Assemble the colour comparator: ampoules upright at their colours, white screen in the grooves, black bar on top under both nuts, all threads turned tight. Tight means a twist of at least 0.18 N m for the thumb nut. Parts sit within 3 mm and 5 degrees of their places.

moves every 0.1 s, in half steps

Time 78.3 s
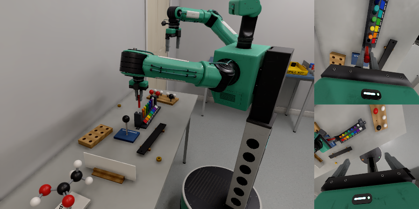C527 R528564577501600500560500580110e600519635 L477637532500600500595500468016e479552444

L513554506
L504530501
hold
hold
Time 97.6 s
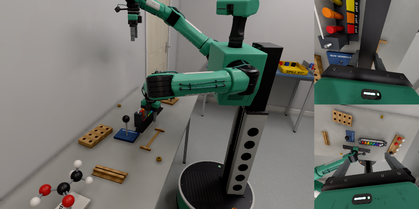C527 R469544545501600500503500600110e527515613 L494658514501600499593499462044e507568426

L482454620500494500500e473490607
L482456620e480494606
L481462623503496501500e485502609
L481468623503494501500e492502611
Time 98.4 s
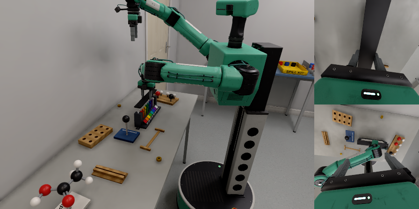C527 R469544546501600500503500600110e527516613 L486646559500600500595500468044e502567470

L501494508
hold
hold
hold
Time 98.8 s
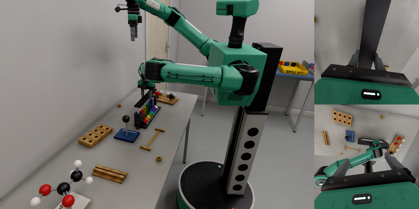C527 R469544546501600500503500600110e527516613 L486646560500600500595500468044e502567471

hold
L501498497
L502498495
hold
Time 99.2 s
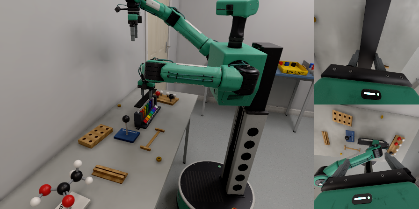C527 R469544546501600500503500600110e527516613 L486646560500600500595500468044e502567471

hold
hold
L501512497
L502526499
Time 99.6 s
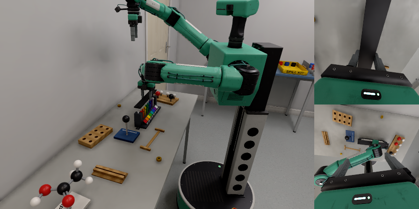C527 R469544546501600500503500600110e527516613 L486648560500600500595500468044e502568471

L504526499
L501518497
L501514497
L504514499
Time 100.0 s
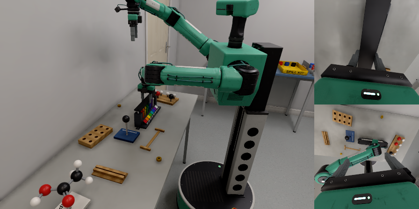C527 R469544546501600500503500600110e527516613 L486653560500600500595500468044e502571471

L504514499
L502512499
L502506499
hold
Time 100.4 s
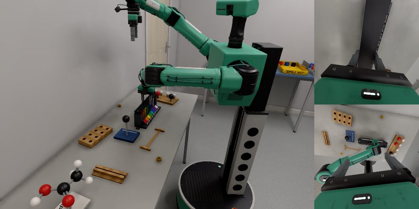C527 R469544546501600500503500600110e527516613 L486655560500600500595500468044e502573472

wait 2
L501506497
L501514497
L501512497
L502502499
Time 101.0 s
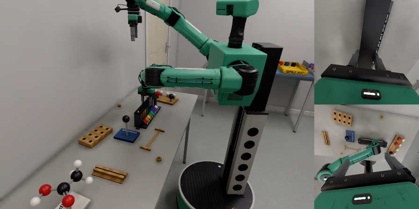C527 R469544546501600500503500600110e527516613 L486658560500600500595500468044e502574472

hold
hold
R504498499500500500460 L502500499500500500512
R504498499500500500460
R502498499500500500460
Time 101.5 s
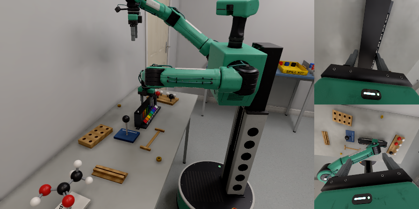C527 R470544546501600500503500600085e527516613 L486658560500600500595500468056e502575472

R501498497500500500465 L501498497
hold
hold
R499512504 L503482497e500486500
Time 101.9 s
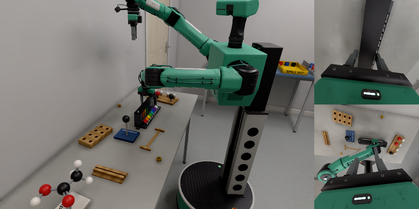C527 R469544546501600500503500600050e527516613 L486658560500600500595500468056e502575472

R490538514501502502500 L503456497
R480568528501504502500 L503440484501494502500
R473592537501506502500 L509444463500484500500
R466606543501508502500e488552538 L513460432500470500500
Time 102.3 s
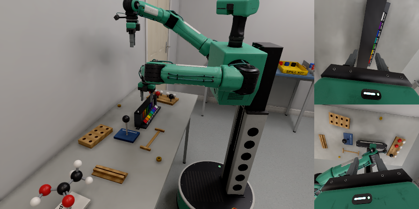C527 R465558551500600500506500600050e525522619 L487648556500600500596500473056e501567467

R466610543501508502500e489552536 L519488402500458500500e498478408
R466610543501506504500e488554532 L521508383500450500500e503486393
R466610543501506504500e487554530 L523514376500448500500e511492390
R466608543501506502500e487554524 L524518378499448498500e515498391
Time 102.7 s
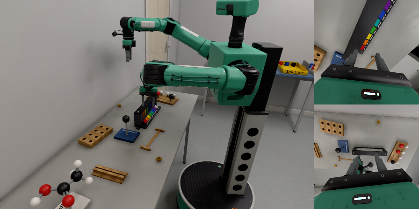C527 R457582561498600501511499599050e523533627 L491648533499600500600501507056e502563445

R467610545501506502500e486556520 L524522378499448498500e522502391
R465610546501508504500e487558517 L522524380500448500500e529504393
R465610546499508504500e488558515 L522524380500450500500e533506393
R467610545499506503500e487558511 L522524380499450498500e543508396
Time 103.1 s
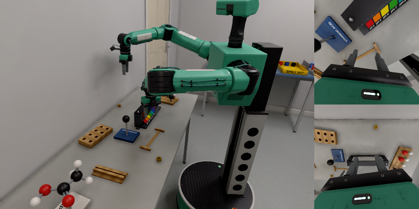C527 R449606571497600501516499599050e521544632 L495653508500600500590500544056e509563422

R467608545501506502500 L522524380499448498500e548510395
R467610545501506504500 L523524382500448500500e555514401
R467608545501506504500 L523526382500450500500e562512403
R468610547501506504500 L523524382500450500500
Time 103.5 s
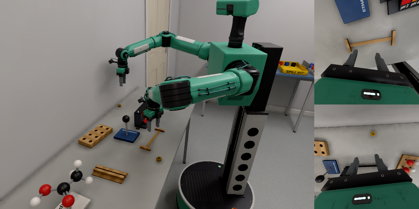C527 R443628580496600501520499598050e519556633 L500658485500600501570500572056e521565399

R465608546501508504500 L520524381500448500500
R465610546501508504500 L523524382497450499500
R467608545499506503500 L524524384497450499500e582510425
R472596541499506503500 L520520398500456500500
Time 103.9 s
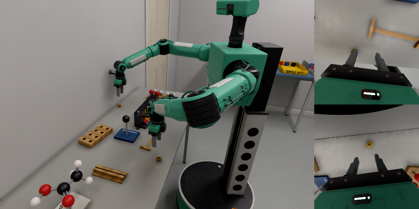C527 R434655591494600502525500597050e516571631 L505664457500600500534500594056e539569380

R478572533 L516516423500466500500
R488544519501502504500 L511510452498480501500
R494518508 L504502482498492501500
L501498497
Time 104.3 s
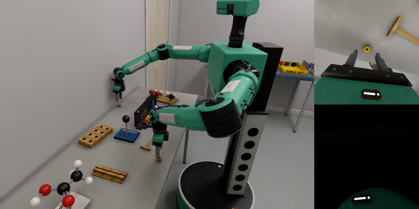C527 R430666595492600503528500596050e515578628 L507666445500600500517500599056e550570373

hold
R503496501 L501498502500500500500
hold
hold
R501496502 L503498503
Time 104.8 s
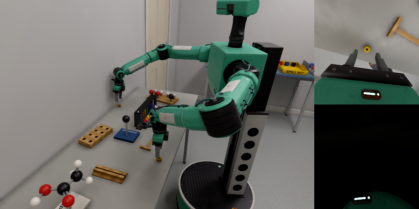C527 R430666595492600503528500596050e515578628 L507666445500600500517500599056e549570373

hold
R502496499
hold
hold
R504516499 L503528501500500500495
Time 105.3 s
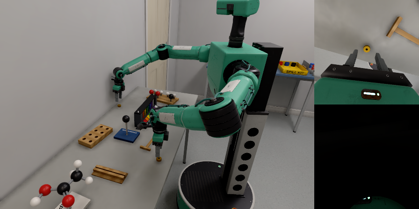C527 R430666595492600503528500596050e515578628 L507667446500600500517500599056e549570373

R504536499499500498500 L503558503
R504552499 L504564501e474522517
R502554499 L503550501
R504544501 L503528501
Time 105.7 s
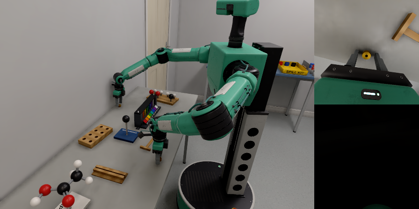C527 R430677595493600502528500596050e514584625 L507679446501600500517500599051e545574376

R504530501
R504514501
R503504501
hold
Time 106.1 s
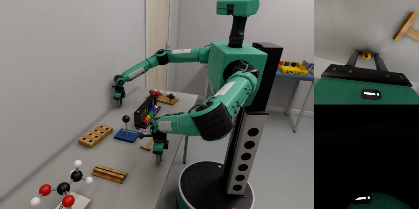C527 R430680595493600502528500596050e514587624 L507680446500600500517500599051e545575376

hold
R502496499500500500472 L501498502500500500471
hold
R503498501
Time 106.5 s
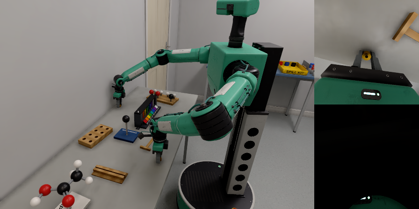C527 R430680595493600502528500596027e514587624 L507680446500600500517500599027e545575376

L502498499
R503494501 L503492501
R507470502500498500500 L500468506500496500500
R517442500501494502500 L494440519500490500500
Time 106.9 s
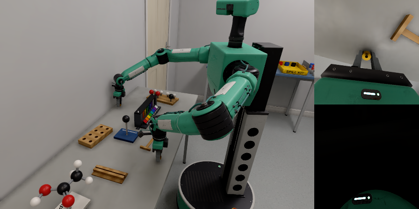C527 R431676595493600502526499596027e514585625 L506675447500600500515499599027e545574376

R551426500500480500500e523442555 L483430550498470501500
R583426501499468498500e539436576 L471434582498450501500e436480547
R602434503499458498500e551444582 L460444605500438500500e418484568
R613444501499454498500e558454582 L455450615501432502500e414490582
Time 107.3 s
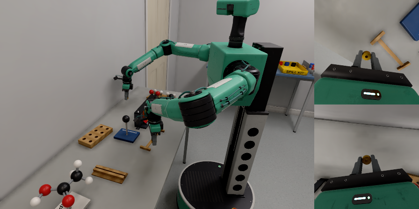C527 R448662595492600501502499600027e522572641 L499663464500600500477500597027e535570384

R618448500499452498500e561460574 L456456617501430502500e416494588
R620446499499452498500 L456456617503430501500e422492594
R620446499499452498500 L455456615503430501500e431490594
R620446499499450498500 L455454615503428501500e436490602
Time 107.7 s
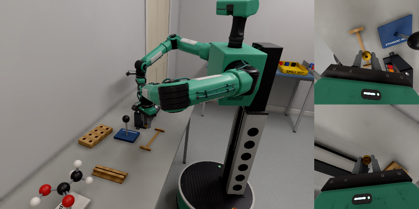C527 R473650595493600498467500594027e537563657 L489653489500600500432500573027e518568403

R618446498499452498500 L457456614500430500500e443490604
R614450499499454498500 L457456614500430500500e450492606
R592458498500462500500 L454454613501430502500e458488605
R569470497500472500500 L457458608503432501500e467488600
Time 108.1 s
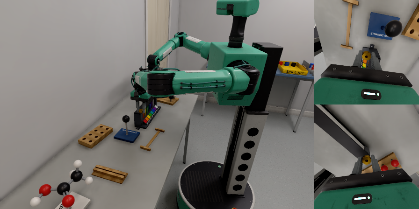C527 R495641595493600495440500580027e552560668 L479644514501600500404501529027e507565426

R537484498499484498500 L465466588503444501500
L475474563501460502500
R503498497502500499500 L487486530501478502500
hold
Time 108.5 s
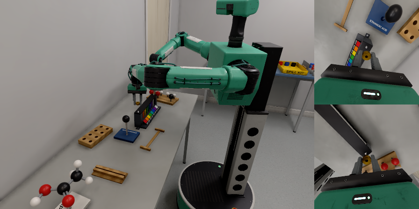C527 R498640595494600495437500577027e554559669 L474640526500600500400500504027e503563440

hold
L503498497
hold
hold
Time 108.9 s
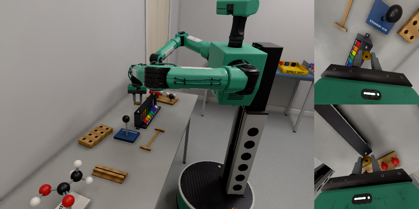C527 R498640595494600495437500577027e554559669 L474640526500600500400500504027e503564439

R501500497
L502500495
R501498496
L502498495
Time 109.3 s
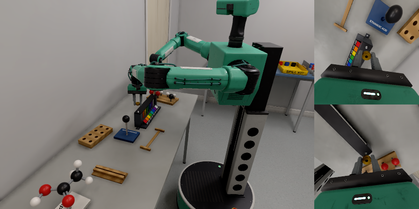C527 R498640595494600495437500577027e554559669 L474640526500600500400500504027e503564439

hold
R502498499
R503510497500494500500 L503510497500496500500
R504534494498486501500 L504534494498490501500
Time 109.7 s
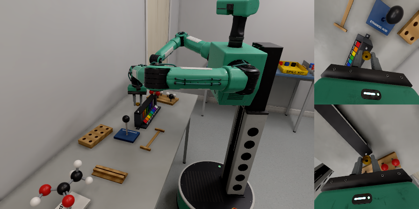C527 R498642594495600495434501575027e554560669 L474642525500600500400500502027e503564439

R504544494498486501500 L504546494498490501500
R503538497 L503538497
R503526497 L502526499
R503518497 L501518497e499508504
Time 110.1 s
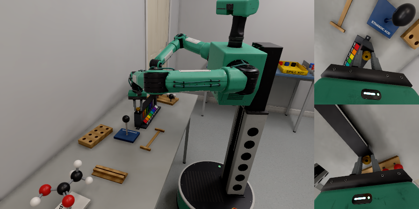C527 R498650594495600494431501572027e552563669 L474650525500600499400500499027e503569440

R503512497 L503512497
hold
R502500499
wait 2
R502500499500548500500e492498494 L502500499500548500500
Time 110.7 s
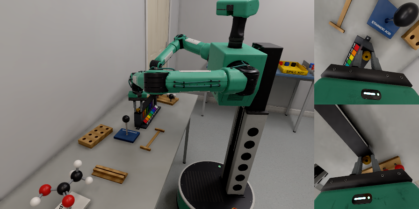C527 R498651594495600493431501572027e552565669 L474651525500600499400500499026e503569440

R500500500500598500500 L502500499500598500500
R500500500500618500500 L502498499500618500500
R502500499498620501500e487504492 L502498499500620500500e501506502
R502500499498620501500 L502498499499620498500
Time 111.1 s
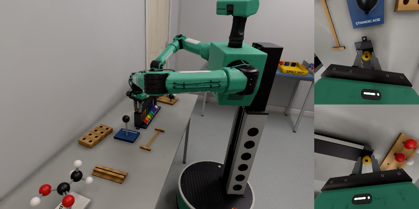C527 R498651594492600500503501600027e550565668 L474651525500600500429500571026e503570440

R502500499498620501500 L504500499499620498500e498504507
R501500497498620501500 L504500499500620500500
R501500497498620501500e481504488 L504500499500620500500
R501500497499620503500 L504500499497620499500
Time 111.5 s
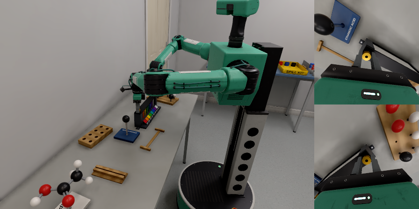C527 R498651594495600506579500561027e547566665 L474651525499600500510500600026e503571440

R501500497499620503500 L506500498497620499500e499502504
R501500497499620503500e486504490 L506500498499620498500
R501500497499620503500 L506498498499620498500
R501500497499620503500 L505498496498620501500e499508503
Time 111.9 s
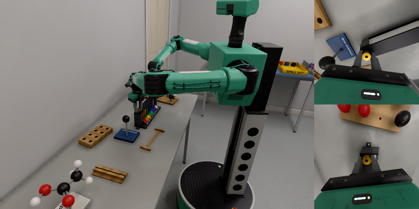C527 R498651594502600508597500476027e545567664 L474651526500600501584500554026e503571440

R501500497499618503500 L505500496498620501500
R499500498499620503500e497506497 L505500496497620499500e497502503
R499500498499620503500 L505500496497620499500
R499500498499620503500 L502500495497620499500e499502503
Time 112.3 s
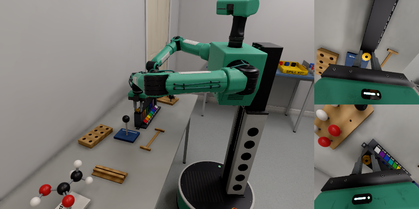C527 R498651594507600504544500410027e545568664 L474652526500600500595500469026e503572440

R499500498500622500500 L502500495499622498500
R499500498500620500500e509504508 L502500495500620500500e497502499
R499500498500620500500 L502500495500618500500
R499500498501620502500 L502500495498618501500
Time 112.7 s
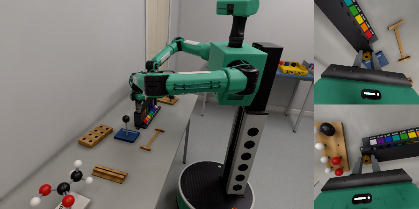C527 R498651594508600497457501410026e548569666 L475652525500600501535501407026e503572439

R499500498501620502500e514506510 L501500496498620501500e497500503
R499500498498620501500 L501500496497622499500
R499500498498620501500e510504505 L501500496497620499500
R500500500500620500500 L501500496500618500500e497500503
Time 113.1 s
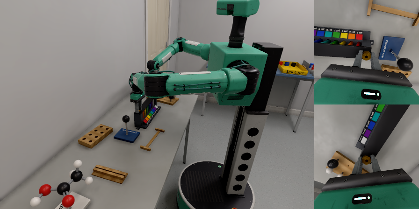C527 R498651594503600492403501477026e551570669 L475652525500600500450500414026e503573439

R500500500500612500500 L501500496500612500500
R500500500500570500500 L501498497500570500500
L501498497500526500500
R500500500500504500500
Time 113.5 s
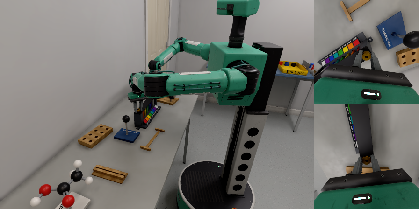C527 R498651594499600492404501529026e553571669 L475652525500600500412500452026e503572439

hold
R500500500501492502511 L501500497500492500512
R500500500503450503500 L501500497500450500500
R502500499506406504500e489494493 L502498499500406500500e499500504
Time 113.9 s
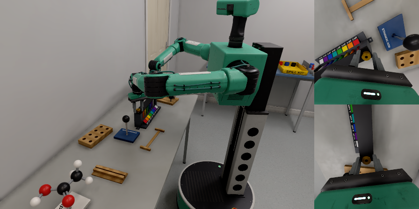C527 R498652594499600492401500515037e553571669 L474652525500600500421500439038e503573439

R503496497506386506500 L502498499500384500500
R503496497506382506500 L502498499501382502500e499496503
R503498497508382504500 L502498499501382502500
R502498499507382502500e483494489 L502496499500380500500
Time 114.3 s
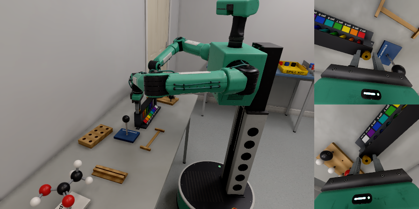C527 R498652594500600495417497444037e550570668 L474652525500600500484500401038e503572439

R502498499505382502500 L502498499500380500500
R501496497504380501500e486492490 L502498499500380500500e497498503
R503496497504380501500 L504498499500380500500
R501498497503382501500 L501498497501380502500e499500503
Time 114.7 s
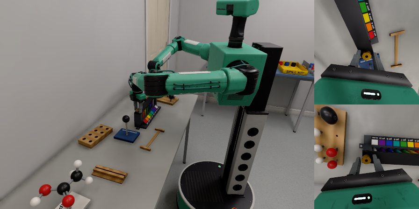C527 R498651594501600500502500400037e549568667 L474652525501600500575500433038e503572440

R502500499500382500500 L501500497501380502500
R502498499500382500500e497494499 L501498497500380500500e497498503
R502498499500382500500 L504498499500382500500
R501496497500380500500 L502498499500380500500e499500503
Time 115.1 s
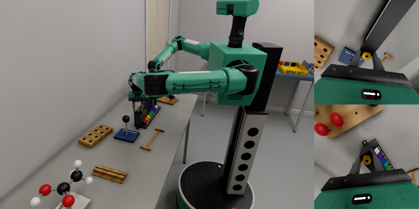C527 R498652594501600500579499438037e548567666 L474652525500600500599500516038e503571440

R503498497500382500500 L501498497500380500500
R501498497500382500500e494492496 L501498497500380500500e497500503
R502498499500382500500 L504498499501382502500
R502496499500382500500e497498497 L502498499501380502500e499496503
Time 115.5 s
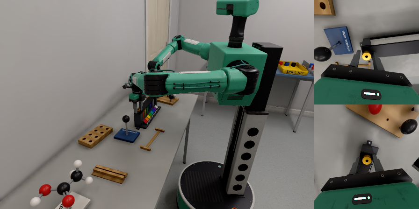C527 R498652594501600500599499510037e548566666 L474652525501600500559500581038e503571440

R504498499500382500500 L501498497500380500500
R501498497500380500500e494496496 L501498497500380500500e499498503
R501498497500382500500 L504498499500382500500
R501498497500382500500 L504498499501382502500e499496504
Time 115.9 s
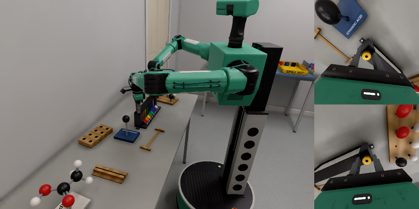C527 R498652594501600500555500583037e548566666 L474652525501600500475501597038e503570440

R504498499500382500500 L503500497501380502500
R502498499500382500500e494494496 L501498497503380501500
R501498497500382500500 L502498499502380499500
R501498497500388500500e494500496 L502498499500388500500e499498504
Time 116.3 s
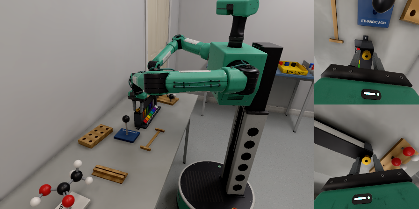C527 R498652594501600499471501596037e548565666 L474652525500600500409500542038e503570440

R501498497500430500500 L501500497500430500500
R502496499500474500500
L504498499500496500500
R503498497
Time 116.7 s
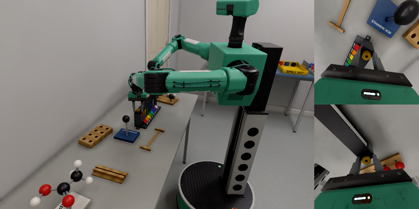C527 R498652594501600499434501575037e548565666 L474652525501600500400501500038e503569440

hold
L501498497
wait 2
R503498497 L501496497
hold
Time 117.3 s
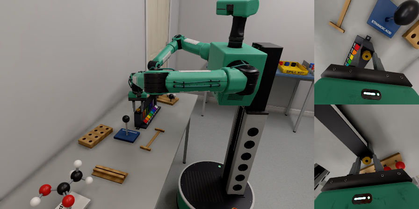C527 R498652594501600499434501575037e548565666 L474652525501600500400501500038e503569440

hold
hold
R501498497500550500484e494498496 L503498497500550500484
R501498497500598500500 L503498497500598500500
R501498497501616502500 L501500497500618500500e500504500
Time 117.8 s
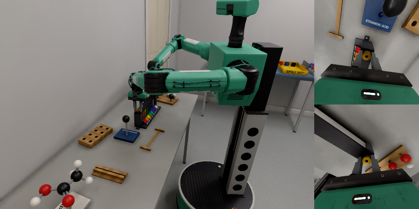C527 R498652594501600499464501593026e548565666 L474652525501600500406501535026e503570440

R503498497499618503500 L504500499500620500500
R503498497498620501500 L504500499500620500500
R503498497498620501500e499504498 L503500497499620498500e497504503
R501498496498620501500 L503500497499620498500
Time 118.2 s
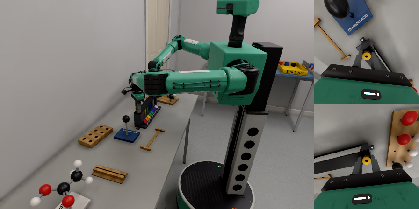C527 R498652594500600499549501587025e548566666 L474652525500600500468500595026e503570440

R501498496498618501500 L503500497499620498500
R501498496498618501500e497504499 L503500497499620498500e499504504
R501498496498618501500 L503500497500620500500
R501498496499620503500 L503500497498620501500
